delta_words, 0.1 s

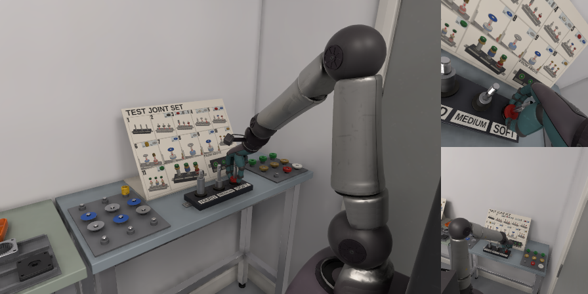R 61 402 878, 0 100 0, -49 0 87, 27, tips 15 26 124, 23 68 126, 6 67 125, -10 43 56, -22 41 51. Base. Camera 428, 1 32 95, 100 -3 0

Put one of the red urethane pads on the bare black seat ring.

R right 0 close 3t500499500i500499500m500499500r500500500l500500500
